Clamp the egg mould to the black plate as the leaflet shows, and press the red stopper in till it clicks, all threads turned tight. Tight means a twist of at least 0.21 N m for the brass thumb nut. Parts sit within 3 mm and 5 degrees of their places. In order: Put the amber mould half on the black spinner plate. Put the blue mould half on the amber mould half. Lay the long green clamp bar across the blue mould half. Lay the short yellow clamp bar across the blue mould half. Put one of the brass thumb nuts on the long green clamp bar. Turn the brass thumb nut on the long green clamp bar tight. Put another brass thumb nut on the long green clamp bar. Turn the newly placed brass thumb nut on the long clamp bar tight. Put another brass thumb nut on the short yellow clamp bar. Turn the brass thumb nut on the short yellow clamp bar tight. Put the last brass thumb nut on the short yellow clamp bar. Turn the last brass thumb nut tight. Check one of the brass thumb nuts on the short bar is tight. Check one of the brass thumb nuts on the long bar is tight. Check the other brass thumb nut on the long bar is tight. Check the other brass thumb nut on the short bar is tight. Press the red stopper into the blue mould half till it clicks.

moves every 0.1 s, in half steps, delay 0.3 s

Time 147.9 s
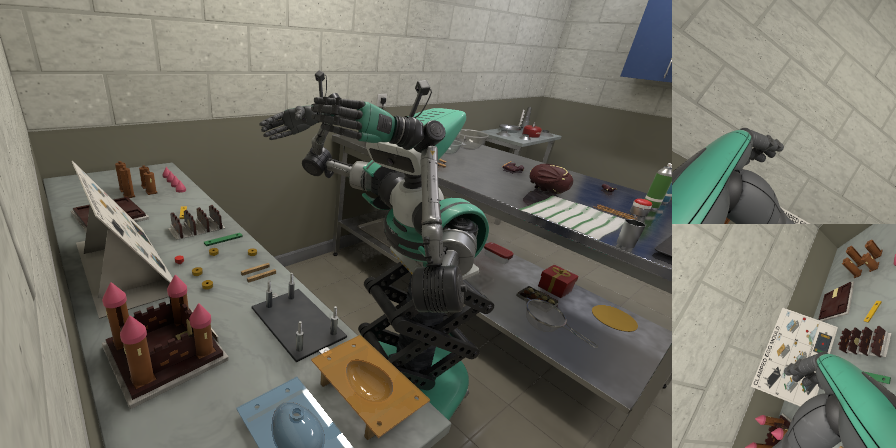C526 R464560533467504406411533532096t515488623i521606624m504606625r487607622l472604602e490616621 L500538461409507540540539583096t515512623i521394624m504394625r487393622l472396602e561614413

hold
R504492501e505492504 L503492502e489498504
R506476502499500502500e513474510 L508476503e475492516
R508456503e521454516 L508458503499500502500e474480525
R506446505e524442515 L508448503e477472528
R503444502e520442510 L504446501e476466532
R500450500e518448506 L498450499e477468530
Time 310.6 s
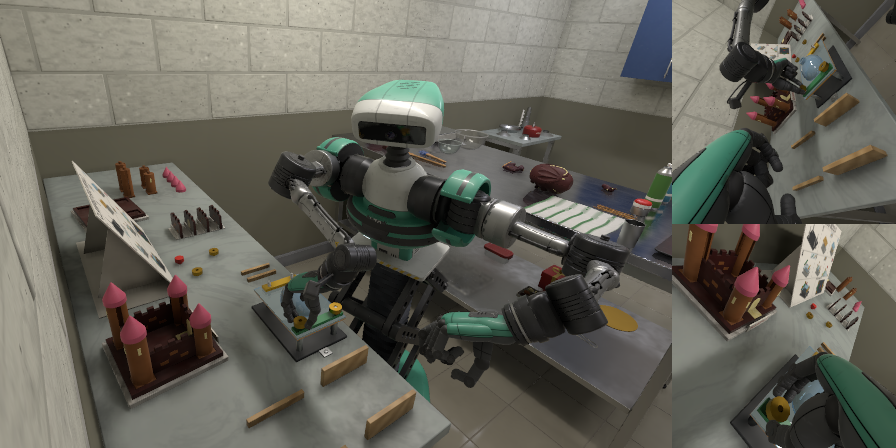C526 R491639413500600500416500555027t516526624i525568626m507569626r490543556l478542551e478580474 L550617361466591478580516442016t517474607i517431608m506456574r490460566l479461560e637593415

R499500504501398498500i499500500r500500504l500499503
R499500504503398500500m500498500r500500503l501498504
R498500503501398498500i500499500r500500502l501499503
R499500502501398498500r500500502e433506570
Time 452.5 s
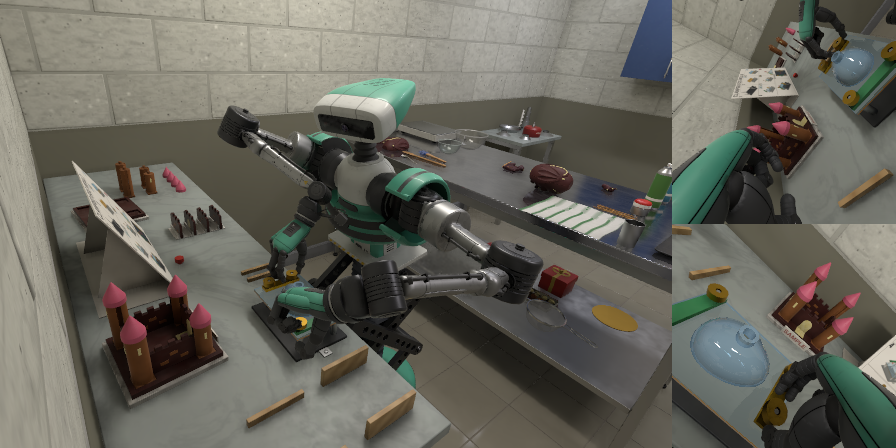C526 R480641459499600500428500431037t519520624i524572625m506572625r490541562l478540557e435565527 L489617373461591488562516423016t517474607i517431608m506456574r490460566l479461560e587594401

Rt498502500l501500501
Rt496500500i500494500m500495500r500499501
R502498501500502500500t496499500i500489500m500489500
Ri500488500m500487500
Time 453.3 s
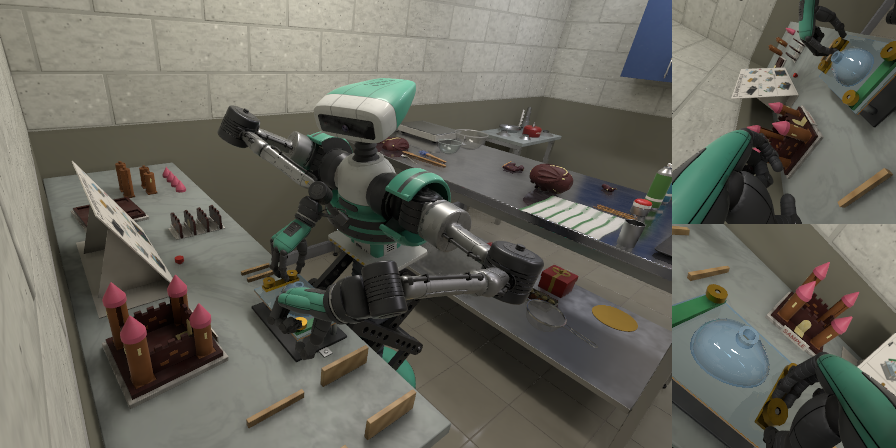C526 R480641459499600500427500432026t516520624i524562626m506561626r490540566l479539559e435565527 L489617372461591488562516423016t517474607i517431608m506456574r490460566l479461560e588594401

R497498498500506500500t506541481i496478490m500487493r500500497
R497498498500510500500l501501498
R497498498499514502500t507540481m500488494r500500497l501501498
R498498496499522502500l500500498e514492481
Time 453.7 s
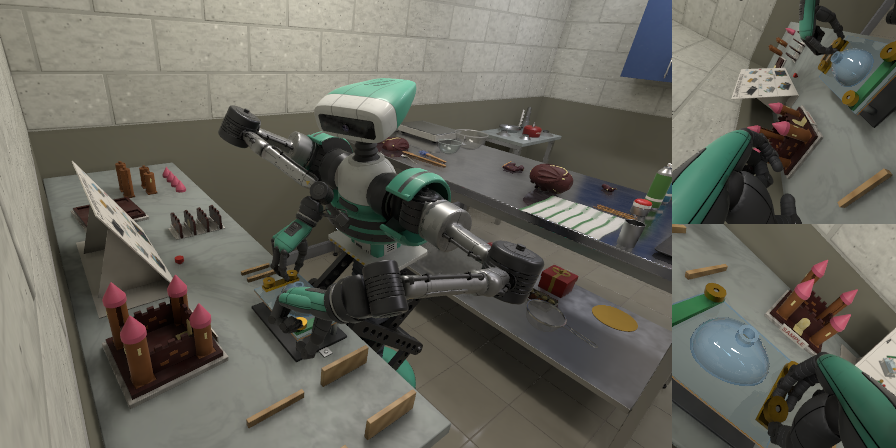C526 R480641460499600500425500433018t514527624i524564625m505558622r490540563l479539556e436565527 L489617373461591488562516423016t517474607i517431608m506456574r490460566l479461560e588594401

R499498494499528502500r500501497l500500498
R499498492499532502500
R499498492500534500500t510540481r500501498l500501498
R499498492499536502500
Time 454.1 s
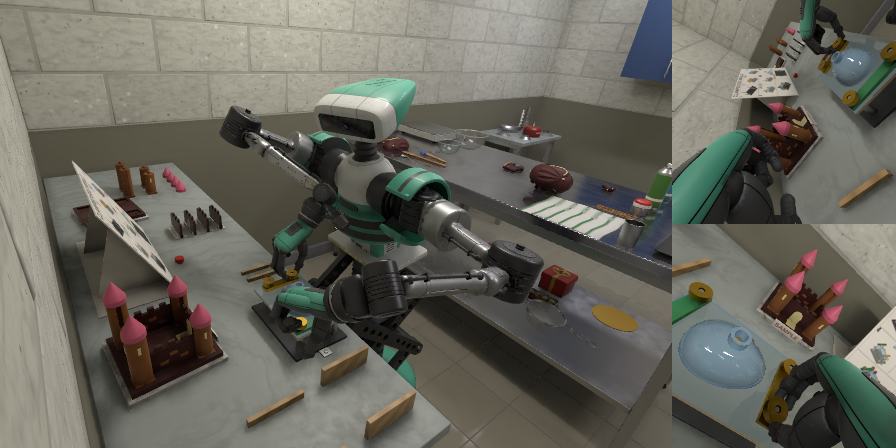C526 R480641460499600501417500444018t513527624i521563625m506558622r490540560l479540554e438565524 L489617373461591488562516423016t517474607i517431608m506456574r490460566l479461560e588594401

R497496490497536500500m499487493r500501498
R497496490497536500500
R496498489499538502500t513541480i500480492r500501499l500501499e521500476
R496496489499530502500
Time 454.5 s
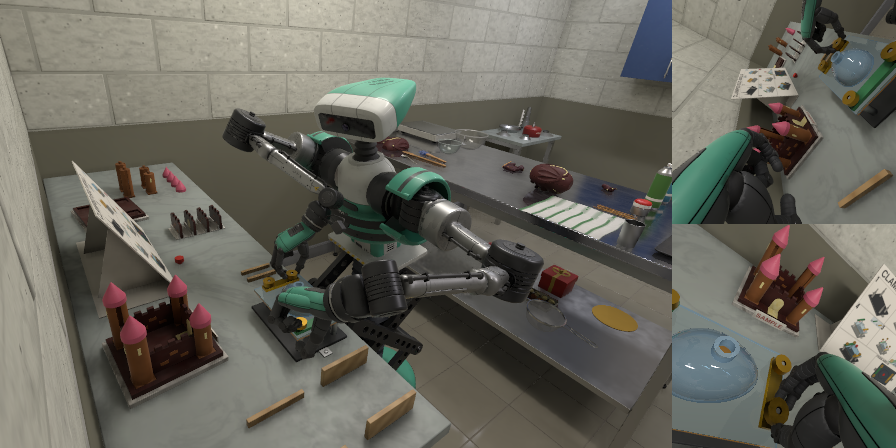C526 R480641460499600501406499466018t510527623i521562624m506558622r490541557l478541552e441565518 L489617373461591488562516423016t517474607i517431608m506456574r490460566l479461560e588593401

R496496489497516500500
Rt516541480r500501500
hold
R497496488t519540480
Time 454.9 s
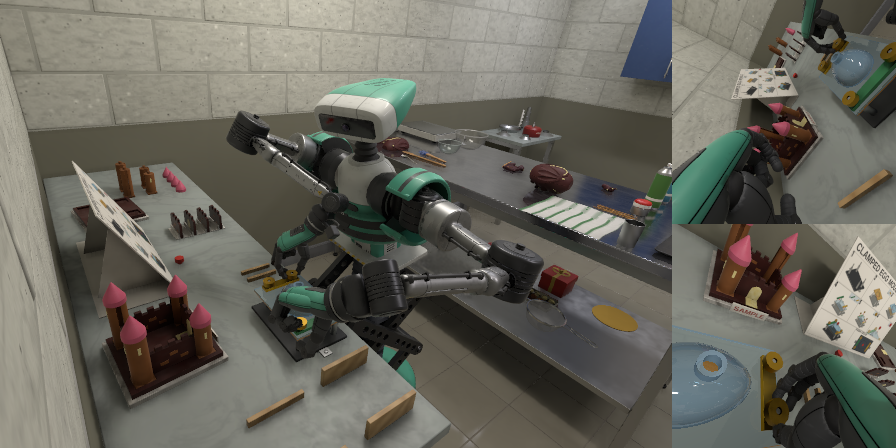C526 R481641460499600501401500487016t507528623i525561624m505558622r490542556l478542551e445566513 L489617373461591488562516423016t517474607i517431608m506456574r490460566l479461560e587594401

R493498490t519534485i496487495m500492496r499500499
R487500498t520527490i496490497m500496498r499501499
R483500500t518520494i497494498m501500500l500500499
Rt512513497i498497499m501505502
Rt507511497i499499499m500508503
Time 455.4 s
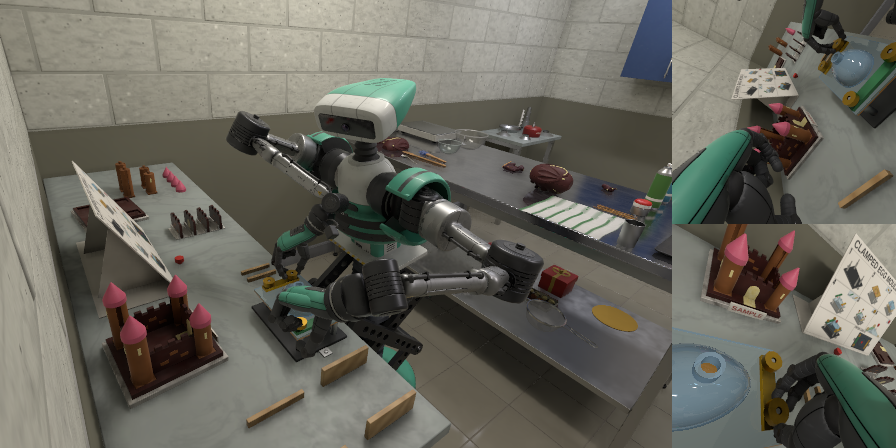C526 R480641460500600501401500488016t508528623i525561624m505557622r490543556l478542551e445566513 L489617373461591488562516423016t517474607i517431608m506456574r490460566l479461560e588594401

R488498493t505510498m500505502l501500500
R490494493t504510499i500501501m500503501r500499500l501500501
R492490494t501509499i501502501r500499501
R494486495t501509499i501502501m500502501r500499502l501499502
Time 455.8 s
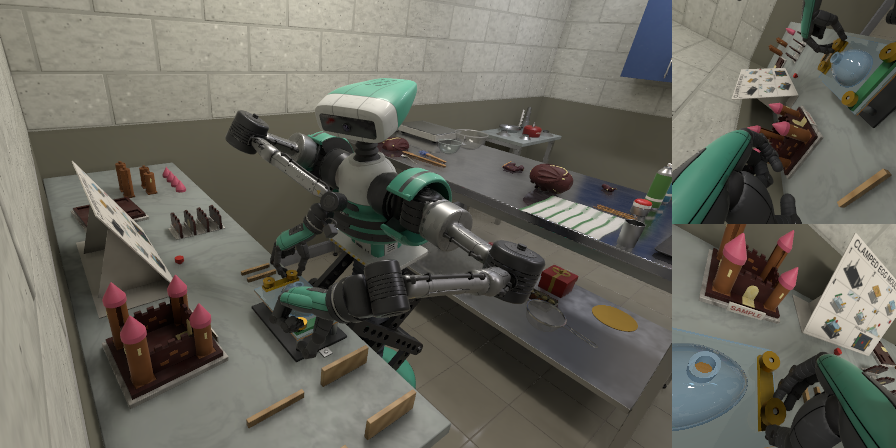C526 R480641461500600501401500488023t515522624i523561624m506560623r489544555l478542550e443566515 L489617373461591488562516423016t517474607i517431608m506456574r490460566l479461560e588594401

R494484495i501502500r500499503l501499503
R495482496t502509499r500499503
R494482498i500501500m500501500l500499502
R496488499i500499500m501500500r500499502l500499502
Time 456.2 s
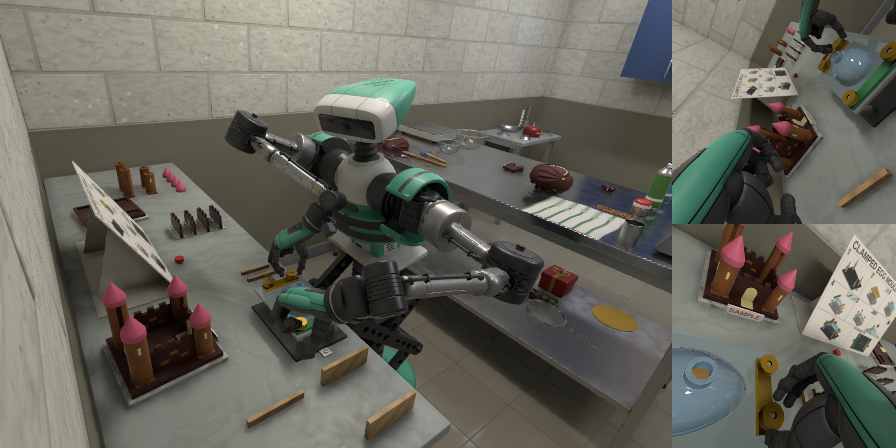C526 R479640461500600501401500488029t513519625i523563625m506563624r490543556l478542551e443565515 L489617373461591488562516423016t517474607i517431608m506456574r490460566l479461560e587594401

Rt501504499
Rm500499500r500499502
Rt500501501r500499506l501499505
Rt500502501i500497501m500496501
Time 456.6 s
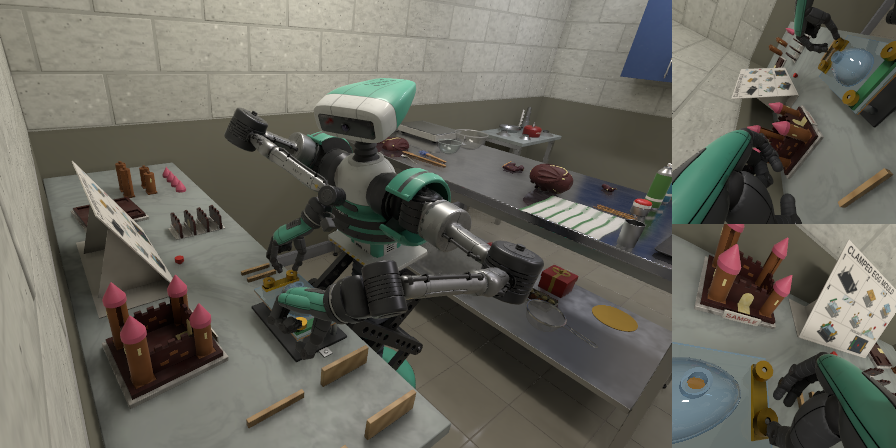C526 R478636460499600500401499489022t515527624i524564625m506564625r490542560l478540554e443564516 L489617372461591488562516423016t517474607i517431608m506456574r490460566l479461560e587594401

Rt500503501
Rt500505500i500496500m500496500
Rt500506500
Rt500504499i500497499m500498499r500500499l500500499
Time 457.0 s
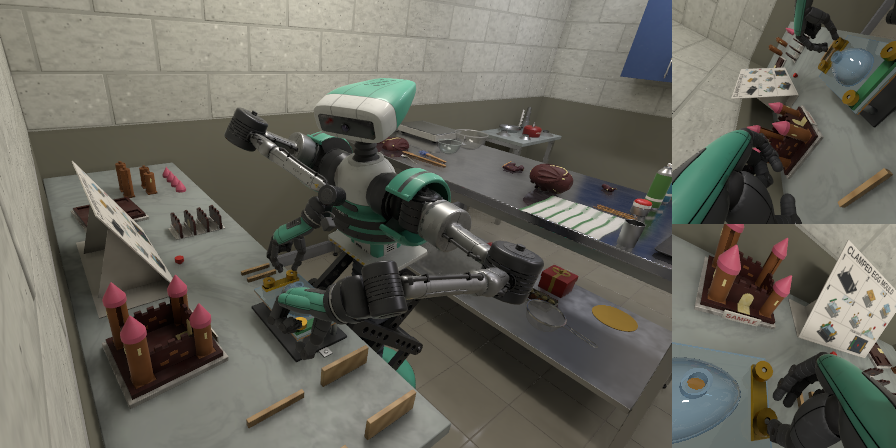C526 R478636460499600500401499489019t515528624i524562625m506563625r490540565l479539559e443564516 L489617373461591488562516423016t517474607i517431608m506456574r490460566l479461560e588594401

Rt500500499i499500500m500500499
Rt500493500i500507501m500507501
R500498500t500486501i500515501m500514501r500500501l500500501
Rt500486501i500515500m500515501r500500501
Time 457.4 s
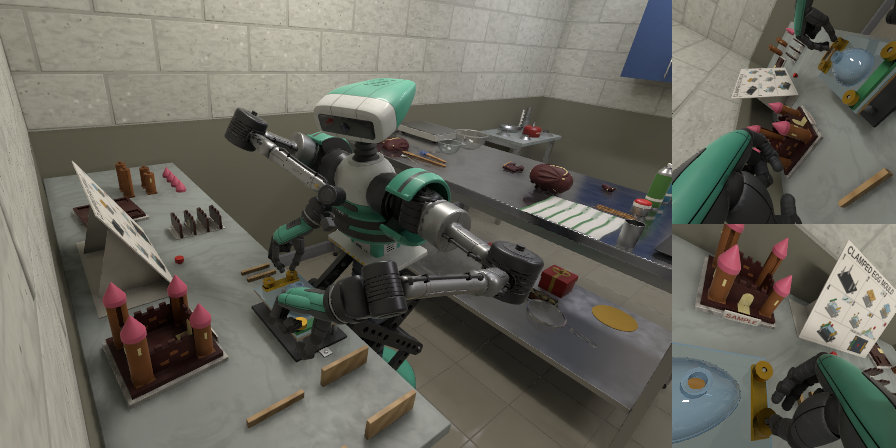C526 R478636460499600500401499489009t515534624i524558625m506559625r490540566l479539559e443564516 L489617372461591488562516423016t517474607i517431608m506456574r490460566l479461560e588594401

Rm500510500
hold
hold
hold
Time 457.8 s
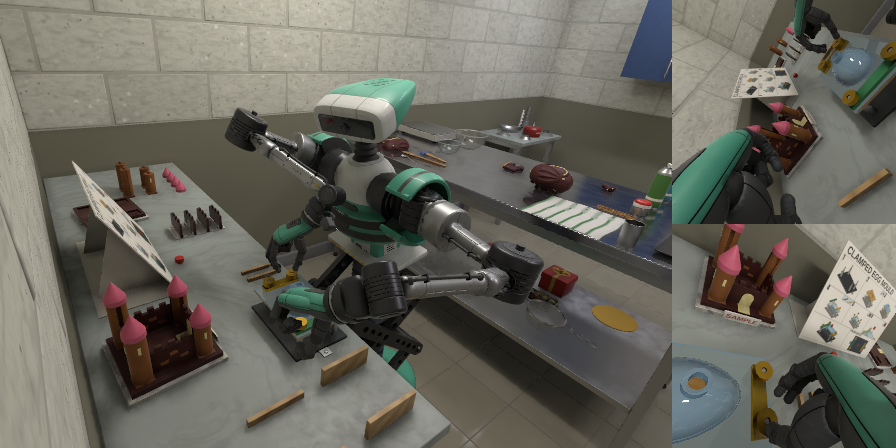C526 R478636460499600500401500489033t515523625i524571626m506571626r490540566l478539560e443564516 L489617372461591488562516423016t517474607i517431608m506456574r490460566l479461560e588594401

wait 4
R507506498
R512514494
R511520496
R504520498
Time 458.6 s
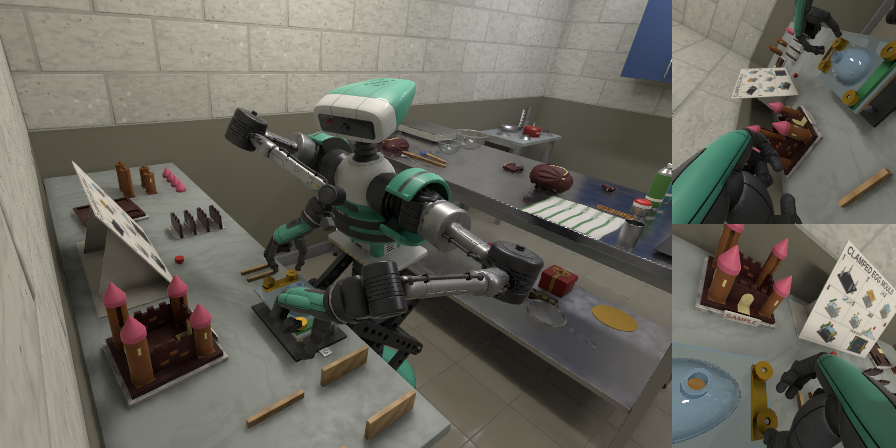C526 R478636460499600500401500489041t515519625i523575625m506575626r490540566l478539560e443564516 L489617372461591488562516423016t517474607i517431608m506456574r490460566l479461560e588594401

R500512500
R499504502
hold
hold
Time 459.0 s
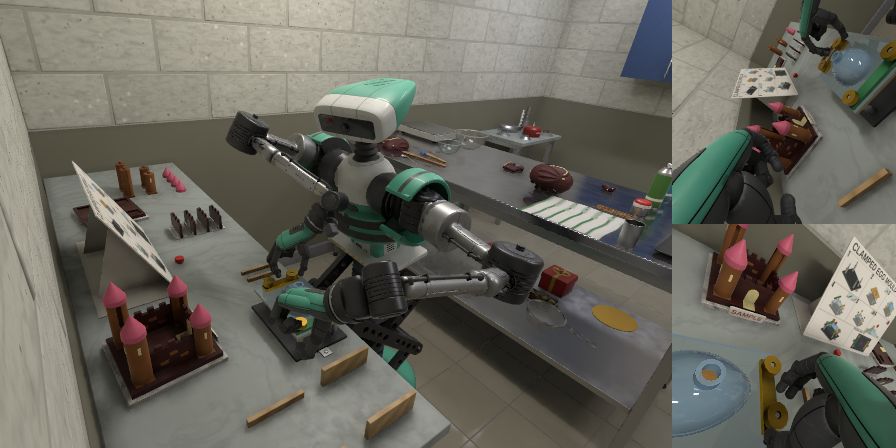C526 R480640459500600500401500489041t515519625i523575625m506575626r490540566l478539560e444566514 L489617372461591488562516423016t517474607i517431608m506456574r490460566l479461560e588594401

hold
hold
hold
hold
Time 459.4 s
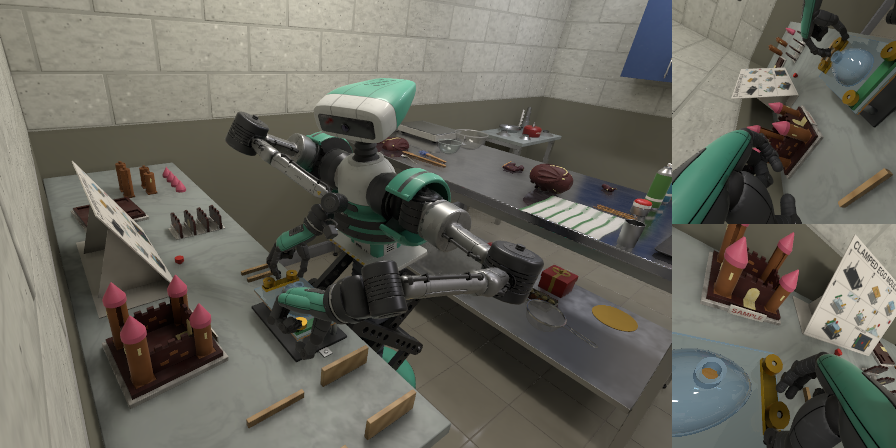C526 R480641459500600500401500489041t515519625i523575625m506575626r490540566l478539560e444566513 L489617373461591488562516423016t517474607i517431608m506456574r490460566l479461560e588594401

hold
hold
hold
hold
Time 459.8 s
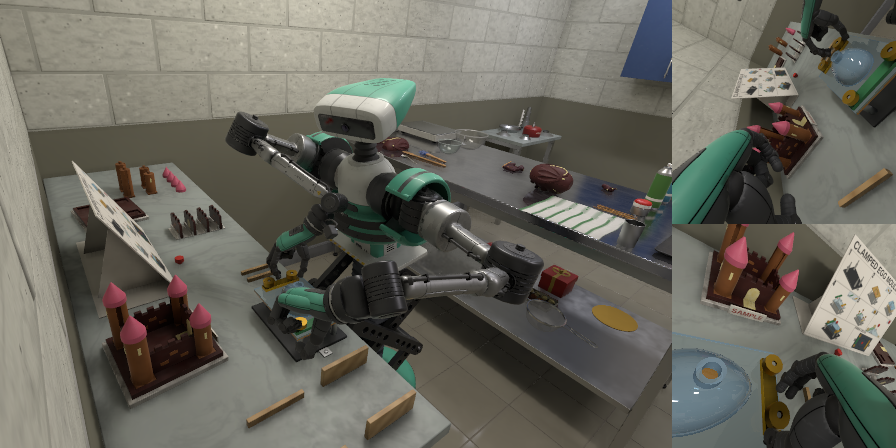C526 R480641459500600500401500489041t515519625i523575625m506575626r490540566l478539560e444566513 L489617373461591488562516423016t517474607i517431608m506456574r490460566l479461560e588594401

hold
hold
hold
hold
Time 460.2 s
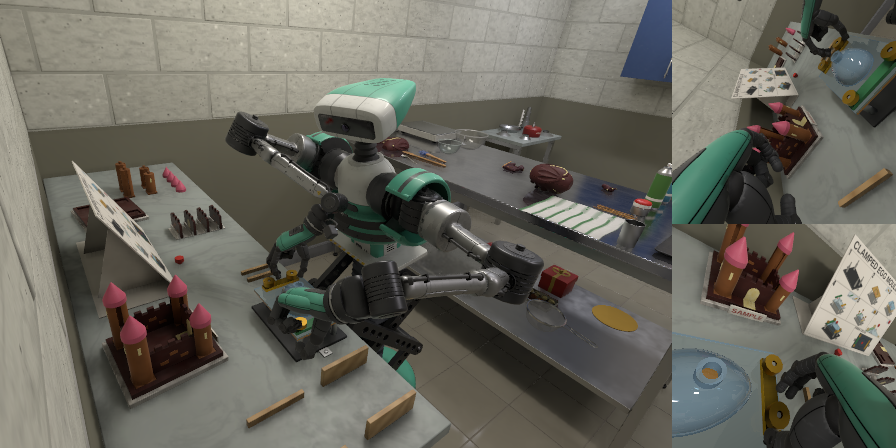C526 R480641459500600500401500489041t515519625i523575625m506575626r490540566l478539560e444566513 L489617372461591488562516423016t517474607i517431608m506456574r490460566l479461560e588594401

hold
hold
hold
hold
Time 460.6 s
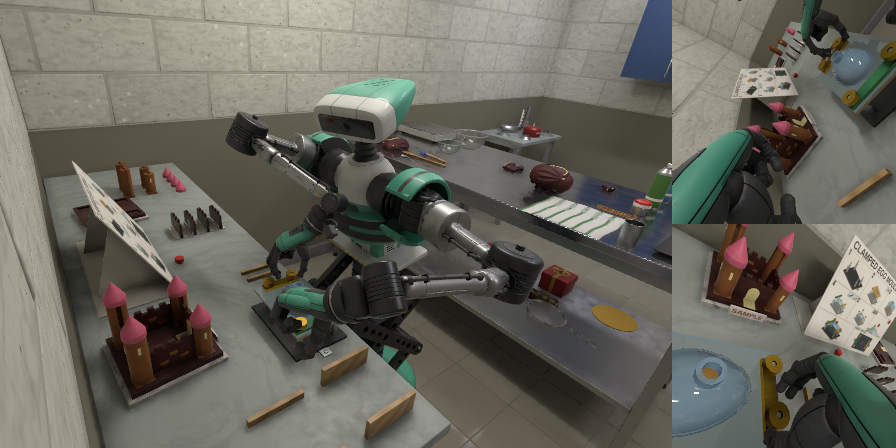C526 R480641459500600500401500489041t515519625i523575625m506575626r490540566l478539560e444566513 L489617372461591488562516423016t517474607i517431608m506456574r490460566l479461560e588594401

hold
hold
hold
hold
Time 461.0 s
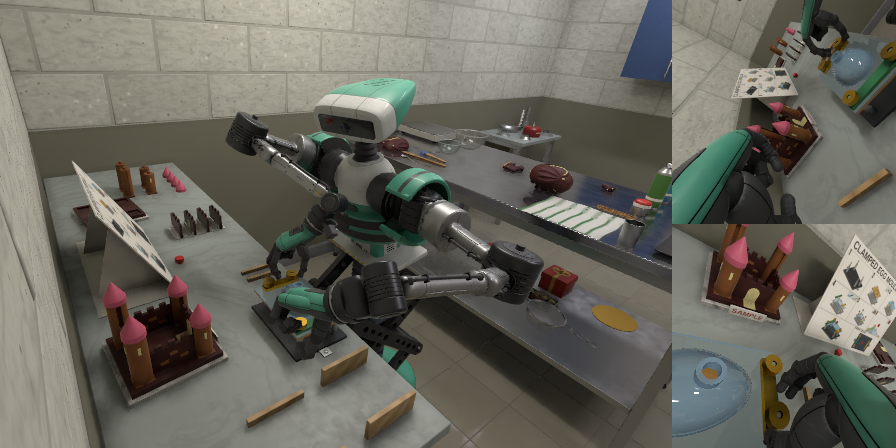C526 R480641459500600500401500489041t515519625i523575625m506575626r490540566l478539560e444566513 L489617372461591488562516423016t517474607i517431608m506456574r490460566l479461560e588594401

hold
hold
hold
hold
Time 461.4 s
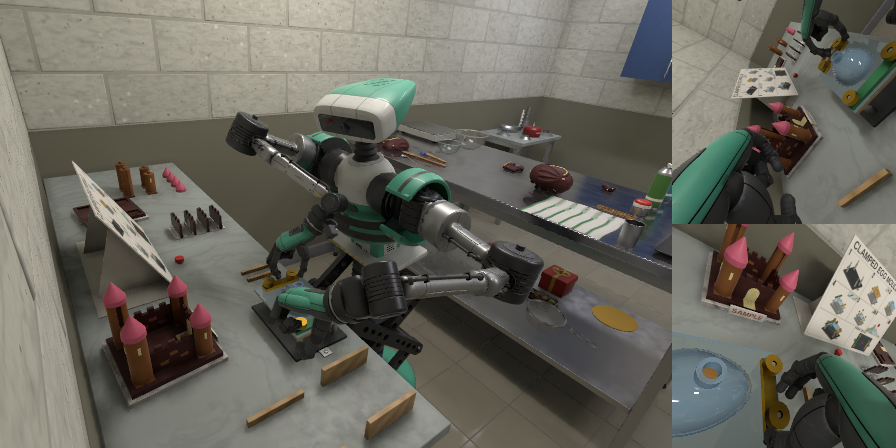C526 R480641459500600500401500489041t515519625i523575625m506575626r490540566l478539560e444566513 L489617372461591488562516423016t517474607i517431608m506456574r490460566l479461560e588594401

hold
hold
hold
hold
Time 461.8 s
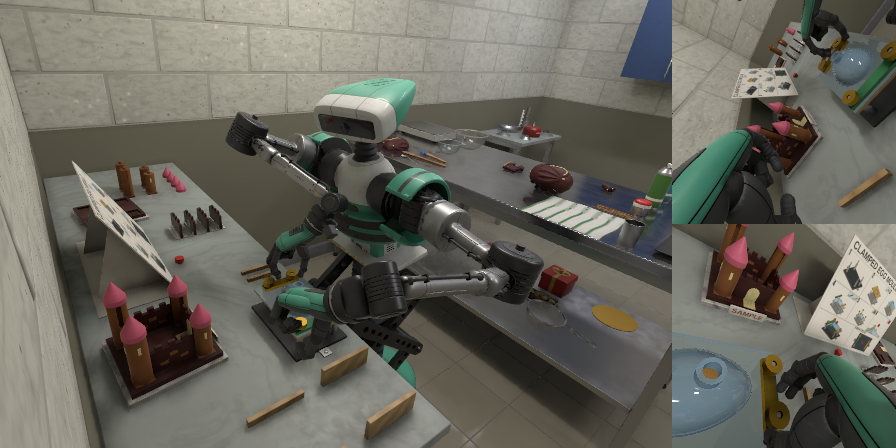C526 R480641459500600500401500489041t515519625i523575625m506575626r490540566l478539560e444566513 L489617372461591488562516423016t517474607i517431608m506456574r490460566l479461560e588594401

R503498500500498500500t500503500i500499500m500498500
R504498501500494500500t500505499m500498499
R504500501500490500500t500510498i500496499m500496498r500500498l501501498
R504500501500484500500t500501500i500498500m500498500r501500500l501500500
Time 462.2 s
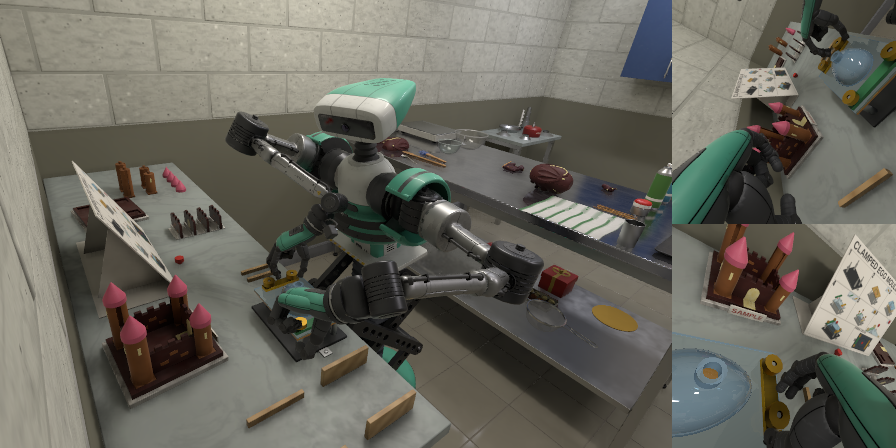C526 R480641459500600500401500489041t515519625i523575625m506575626r490540566l478539560e444566513 L489617372461591488562516423016t517474607i517431608m506456574r490460566l479461560e588594401

R504500501501464498500t500499500r500500501
R504498501501442498500t500497500r500500501l500500501e477486538
R505498504501432498500
R505498504500436500500t500499500
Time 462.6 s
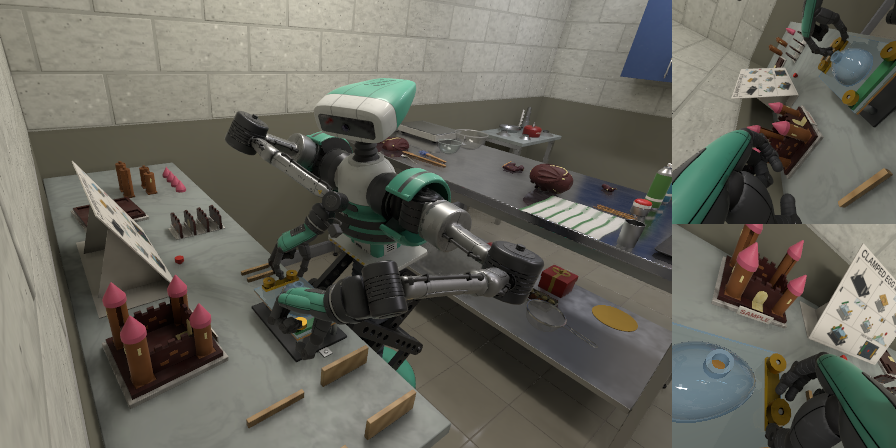C526 R481641459499600500402500478034t515523624i523572625m506572625r490540566l479539559e444566514 L489617372461591488562516423016t517474607i517431608m506456574r490460566l479461560e588594401

R503500502498460499500
hold
Rt500501500
hold
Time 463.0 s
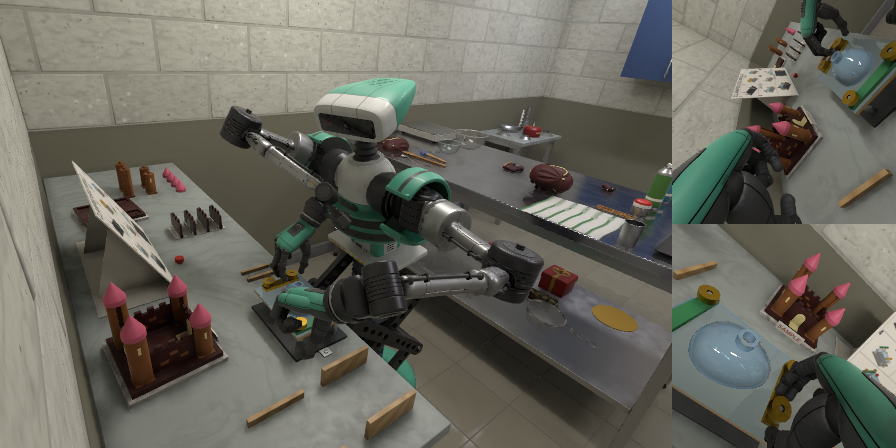C526 R482640460499600500423500437036t515521624i523572625m506572625r490540566l479539560e438564523 L489617373461591488562516423016t517474607i517431608m506456574r490460566l479461560e588593401

Rt500502500i500497500m500497500
R500498500t500508500i500492500m500491500
R501498498500502500500t500512500i500488500m500488500
Rt500511500i500489500m500495500
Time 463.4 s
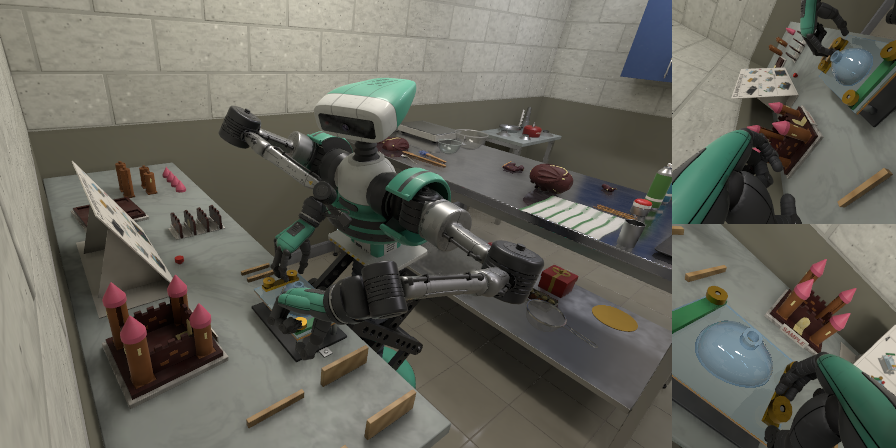C526 R482640460500600500424500435036t515521624i523572625m506572625r490540566l479539560e437565525 L489617372461591488562516423016t517474607i517431608m506456574r490460566l479461560e588593401

R504498501500502500500t500506499i500497499m500495498
R504500501500502500500t502523491i498490495m499487493r500500497l500500498
R504500501500502500500t505538481i497481491m499479489
R503500500500504500500t506541478i497479491m499477488r500500497l501500497
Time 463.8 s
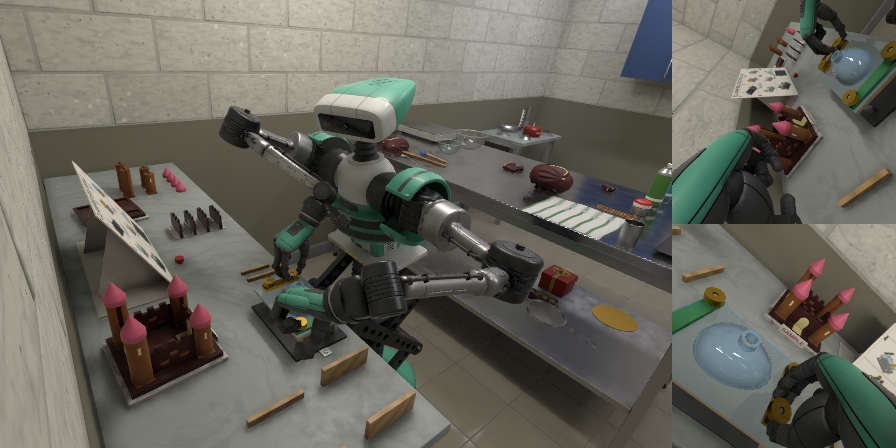C526 R482640459500600500423500436023t515527625i524564627m506567627r490540566l479539560e437565525 L489617372461591488562516423016t517474607i517431608m506456574r490460566l479461560e588593401

R503498500500508500500t506541479i497477491m499475488r500500497
R503498500500512500500r500500497l501501497
R503498500500516500500i496478492r500500497
R504498498500524500500i495479492r500500497l500500498
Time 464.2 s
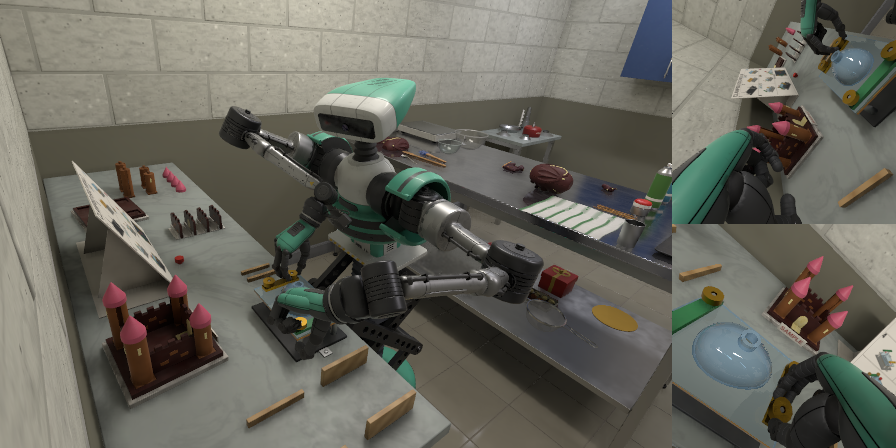C526 R482640459500600500421500438020t515530624i524564625m508566626r490540563l479539557e438565524 L489617373461591488562516423016t517474607i517431608m506456574r490460566l479461560e588593401

R504498498500530500500l500500498
R502498497500534500500r500501497l500500498e522496474
R502498497500536500500t509541479l500501498
R502496497499536502500
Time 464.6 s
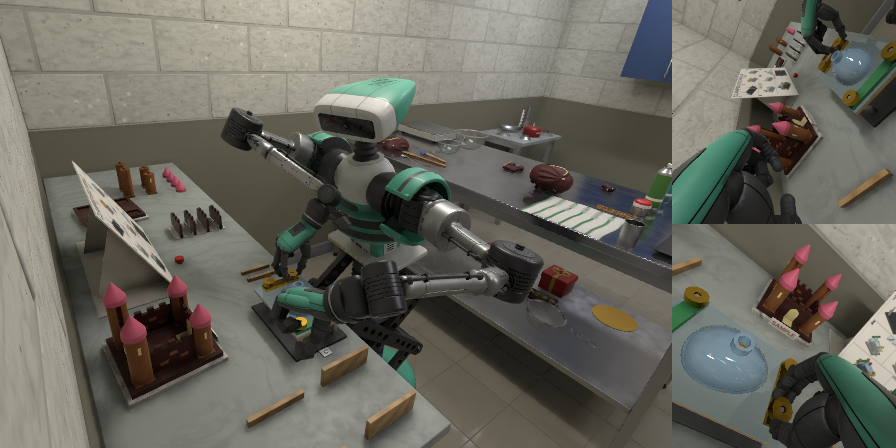C526 R482640459500600500413500450020t513530624i525563625m507566626r490540560l479540554e439565521 L489617373461591488562516423016t517474607i517431608m506456574r490460566l479461560e588593401

R502498497499536502500t511542478r499501499l500501499
R502498497500536500500
R502496497500534500500
R502496497498522499500i495479491r500501499l500501499
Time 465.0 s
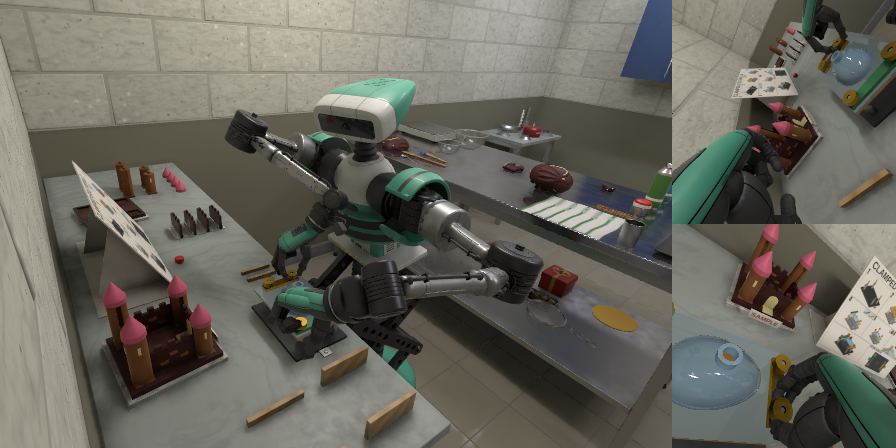C526 R482640459499600500403499474020t512530624i525562625m507566626r490541557l479541552e444565515 L489617373461591488562516423016t517474607i517431608m506456574r490460566l479461560e588594401

hold
hold
hold
hold
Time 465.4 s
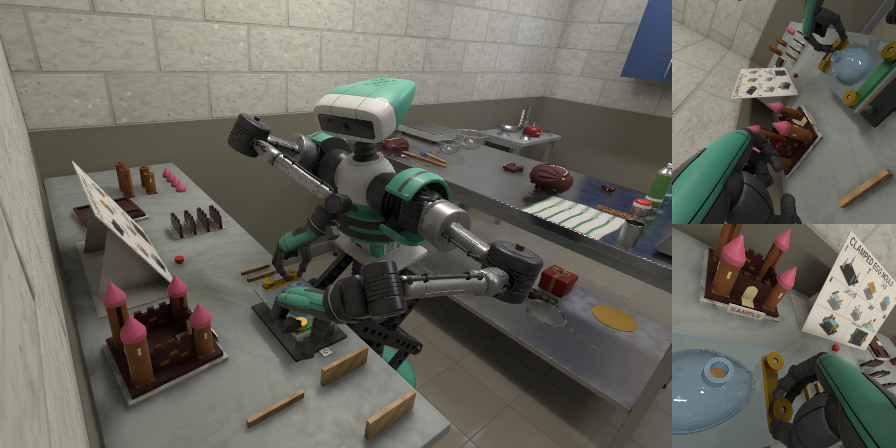C526 R482640459500600500400500493020t513530624i523563625m506566626r490542556l478542551e446567511 L489617373461591488562516423016t517474607i517431608m506456574r490460566l479461560e588594401

hold
hold
hold
Rt506533486i499482494m499481492
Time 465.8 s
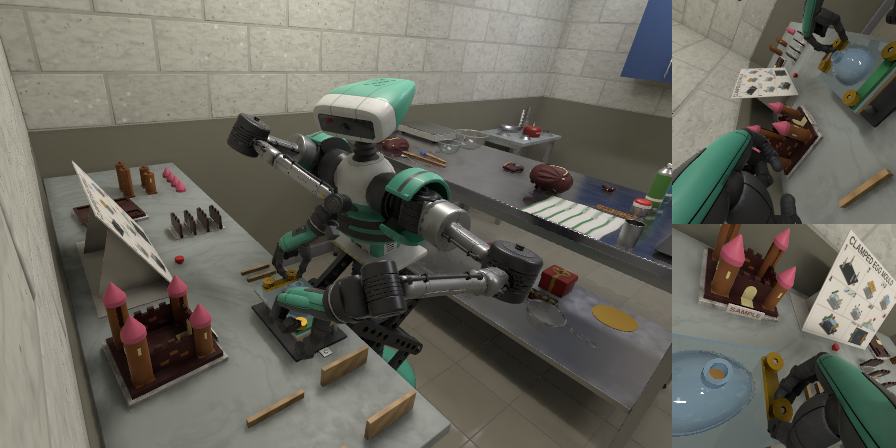C526 R482640459500600500400500494020t515530624i522564625m506566626r490543556l478542551e446567511 L489617373461591488562516423016t517474607i517431608m506456574r490460566l479461560e588594401

Rt502512497i500494499m500493498
Rt500499500i500501500m500501500
Rt500499500
R502498497t500498499i499501499m500501499
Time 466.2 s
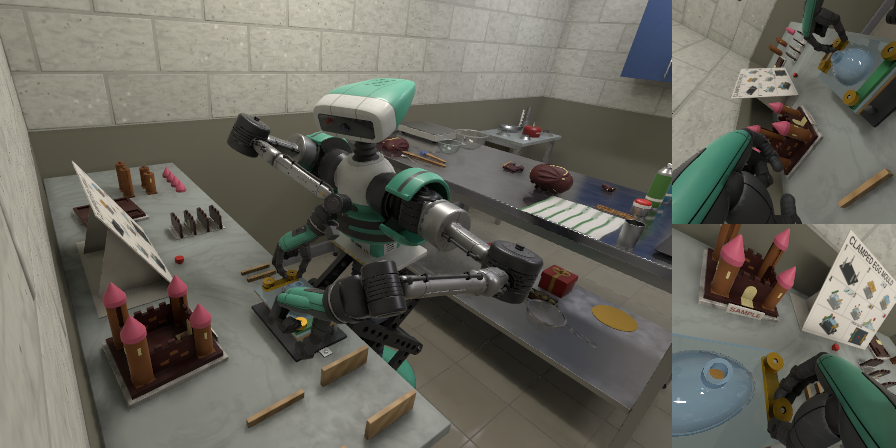C526 R482640459500600500400500494021t516530624i522564626m506566626r490543556l478542551e446567511 L489617373461591488562516423016t517474607i517431608m506456574r490460566l479461560e588594401

Ri499501499m500501499
Rt500494500i500505500m500504499r500499501l500499501
Rt500490501i501511500m500509499r500497503l500500503
Rt500492501i502508500r500498506l500499504
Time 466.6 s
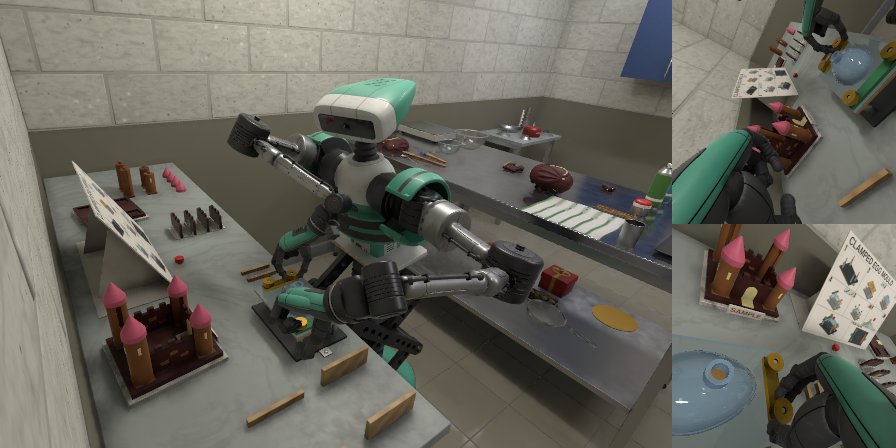C526 R482640458500600500400500494026t515527624i522567625m506569626r490543556l478542551e446567511 L489617372461591488562516423016t517474607i517431608m506456574r490460566l479461560e588594401

Ri501503500m500502500l501498506
Rt500499500i501499500r500500503
Rr500500502l500500502
Rr500500502l500500502
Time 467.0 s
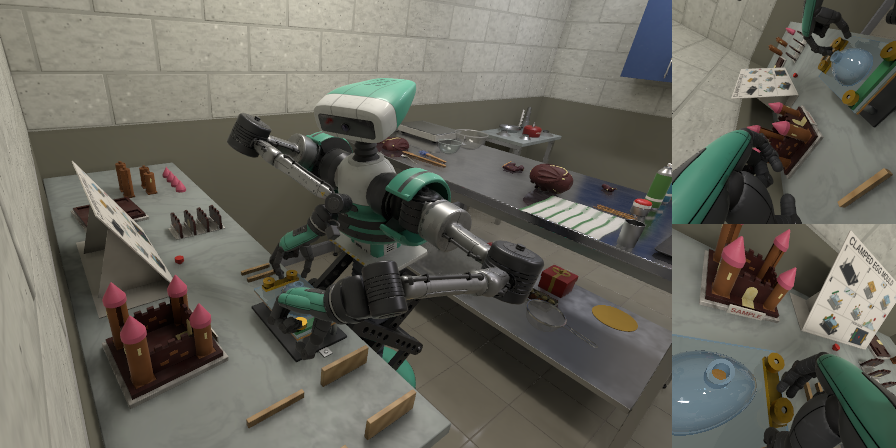C526 R482640458500600500400500494043t515519624i523576625m506578625r490540560l478541554e446567511 L489617372461591488562516423016t517474607i517431608m506456574r490460566l479461560e588594401

Rr500500502
Rr500500502
Rt500503500i500497500m500497500r500500502l501499501
R502500501500498500500i500498500m500498500
R500500503500494500500t500509499i500496499m500496499r500501499l501500499
R500500503500490500500t500501500i500499500m500499500r500500501l501500500
R500500503500484500500t500506499i500496500m500496499r500500499l500500499
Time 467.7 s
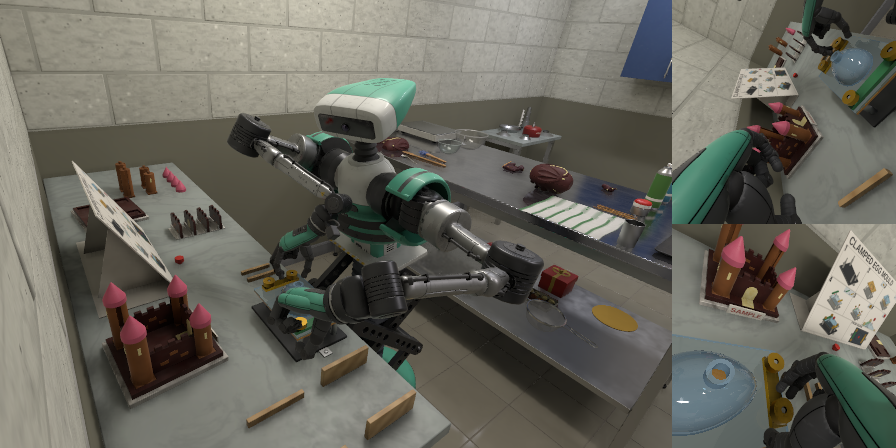C526 R482640458500600500400500494041t515519624i524575625m506575625r490540565l478539559e446567511 L489617373461591488562516423016t517474607i517431608m506456574r490460566l479461560e588594401

R500502503500468500500t500497501i500501501m500500501r500500501l500500501
R500502503500452500500i500501500e480488530
R499500504501444498500
R499498504501446498500
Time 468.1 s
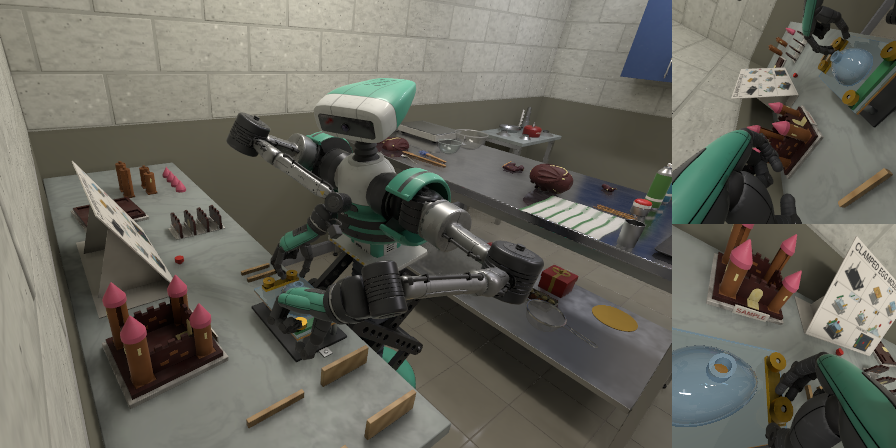C526 R482640459500600500401500486032t515524624i523571625m506572625r490540565l479539559e445566512 L489617372461591488562516423016t517474607i517431608m506456574r490460566l479461560e588594401

R500500503500466500500
hold
hold
R501498498500502500500t500505499i500498500m500496499
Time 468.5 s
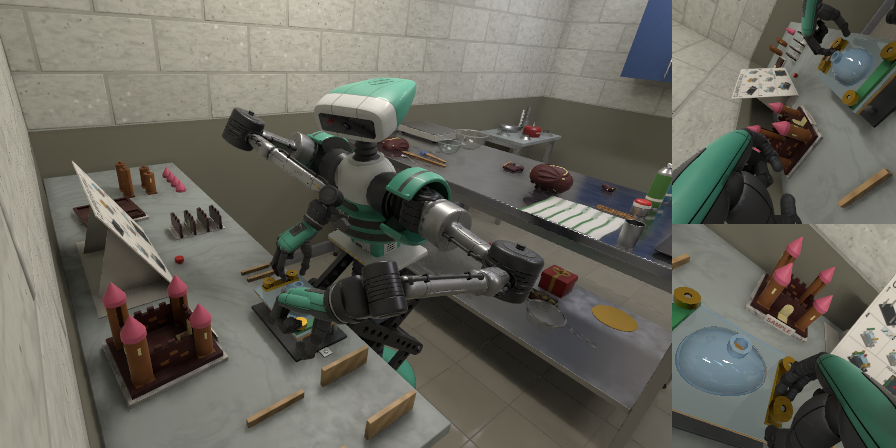C526 R482640459500600500413500450035t515522625i524572625m506572626r490540566l479539560e440565520 L489617373461591488562516423016t517474607i517431608m506456574r490460566l479461560e588593401

R500498500t500510499i500492500m500491499
R499498502500502500500t500513500i500489500m500487500
R499498502500504500500i500489500m500501500
Rt501509497i499498499m500495497r500500499l500500499
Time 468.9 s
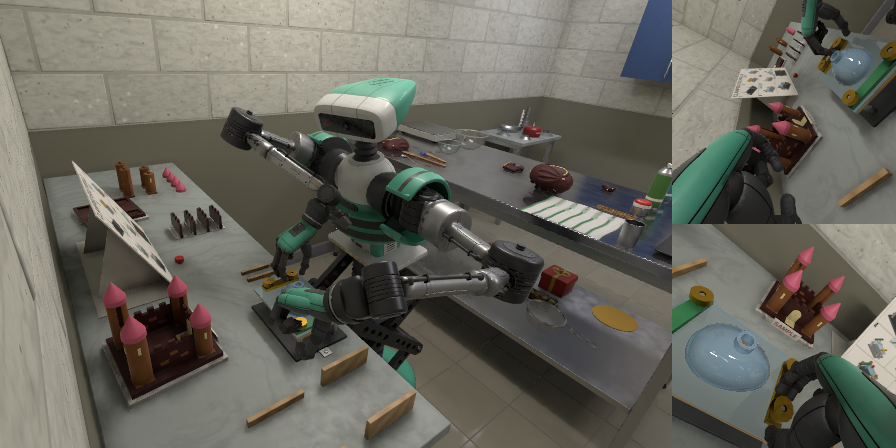C526 R483640459500600500416500446034t515522625i524572625m506571626r490540566l479539560e439565521 L489617372461591488562516423016t517474607i517431608m506456574r490460566l479461560e588593401

R503502502500504500500t503526488i498491495m499486492r500500497l500500497
R502502501500504500500t504535482i497484493m499480491
R500500500500506500500t503527488i498487495m500484493r500500497l501500497
R500498500500512500500r500500497l501501497
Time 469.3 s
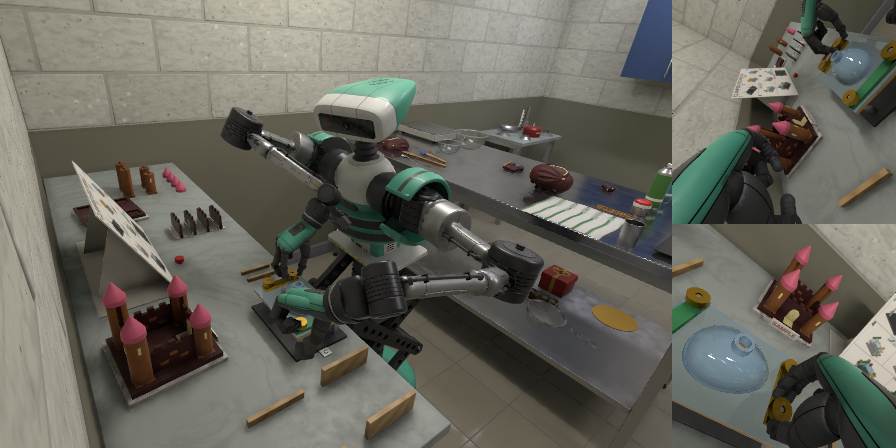C526 R482640459500600500415500447023t515529625i524566626m506569626r490540566l479539560e439565521 L489617372461591488562516423016t517474607i517431608m506456574r490460566l479461560e588593401

R500498500500518500500t501525490
R500498500500524500500m499484494r500500497l500500498
R501498498500530500500t501526489r500501497l500500498
R501498498499534502500e521500476
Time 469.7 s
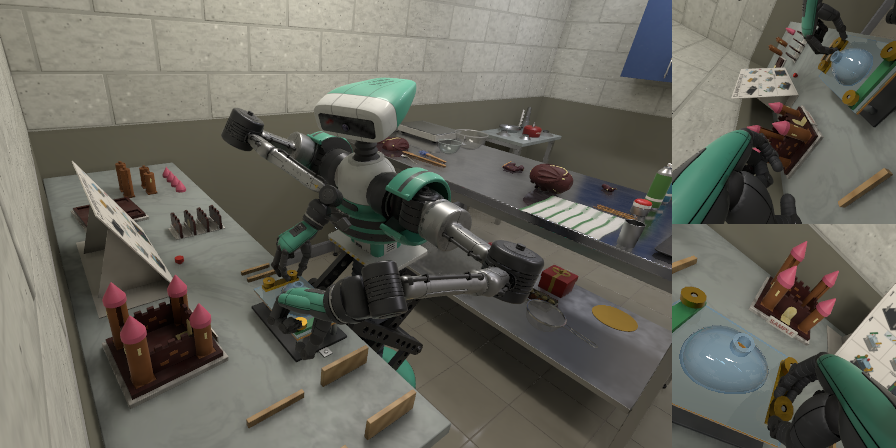C526 R482640459500600500412500452021t516531623i524566625m506568625r490540562l479540556e440565519 L489617372461591488562516423016t517474607i517431608m506456574r490460566l479461560e588593401

R501498498499534502500r500501498l500501498
R501498498500534500500
R500496497500534500500
R501496498500536500500r499501499l500501499e510516480
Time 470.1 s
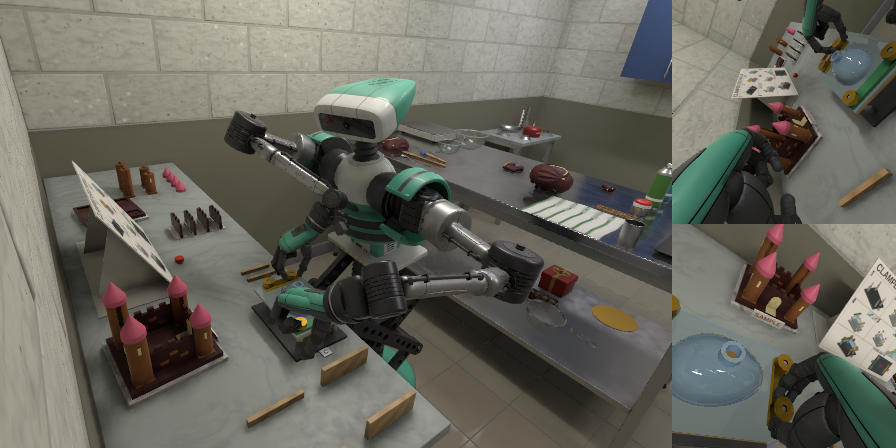C526 R483641459500600500404500472021t515531623i524565624m505568625r490541558l479540553e443566515 L489617372461591488562516423016t517474607i517431608m506456574r490460566l479461560e588593401

R500498500500534500500t505530487i498486496m500481492e502530481
R500498500500522500500t506534484i498484495m500479491
Rt507537481i498482494m499477489r500501499
Rm499477489
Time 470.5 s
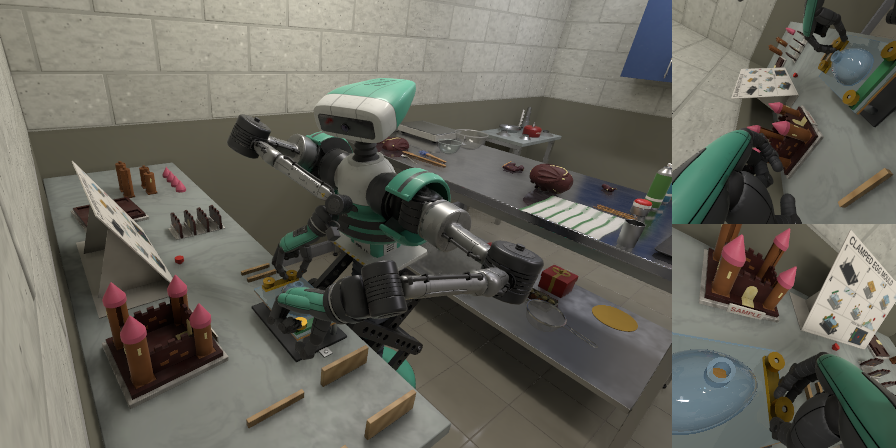C526 R482641458500600500400500498021t514531623i523565624m506569625r490541557l478541552e446568510 L489617373461591488562516423016t517474607i517431608m506456574r490460566l479461560e587594401

Rt508537481i497484494
R502496501t506529487i497488495m500482492
Rt502510497i499496499m499493498
Rt500499500i500501500m499500500
